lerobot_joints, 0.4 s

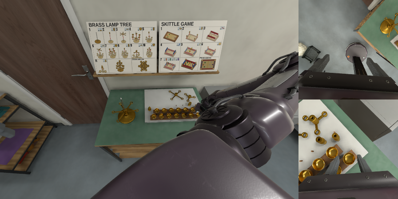R joints 34 107 -98 104 -18 -21 158, 195 -636 81, 12 -39 -91, -96 -30 0, 52. L joints 161 38 -136 110 -81 50 144, 416 231 503, 0 0 -100, 0 -100 0, 110. Torso joints 846. Base. Head -39 50. Camera 114 -50 753, 50 -40 -77, -62 -78 0
{"right_j1.pos": 33.9, "right_j2.pos": 106.8, "right_j3.pos": -97.7, "right_j4.pos": 103.9, "right_j5.pos": -17.7, "right_j6.pos": -20.9, "right_j7.pos": 158.1, "right_grip.pos": 47, "left_j1.pos": 161.5, "left_j2.pos": 37.7, "left_j3.pos": -136.5, "left_j4.pos": 110.4, "left_j5.pos": -80.9, "left_j6.pos": 49.6, "left_j7.pos": 143.6, "left_grip.pos": 100, "t1.pos": 845.9, "forward.pos": 0.0, "left.pos": 0.0, "turn_left.pos": 0.0, "pan.pos": -38.6, "tilt.pos": 50.0}

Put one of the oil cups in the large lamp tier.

{"right_j1.pos": 32.9, "right_j2.pos": 102.2, "right_j3.pos": -99.6, "right_j4.pos": 100.0, "right_j5.pos": -14.8, "right_j6.pos": -21.4, "right_j7.pos": 158.6, "right_grip.pos": 47, "left_j1.pos": 161.4, "left_j2.pos": 37.7, "left_j3.pos": -136.4, "left_j4.pos": 110.4, "left_j5.pos": -80.9, "left_j6.pos": 49.6, "left_j7.pos": 143.7, "left_grip.pos": 100, "t1.pos": 845.9, "forward.pos": 0.0, "left.pos": 0.2, "turn_left.pos": 0.0, "pan.pos": -38.6, "tilt.pos": 50.0}
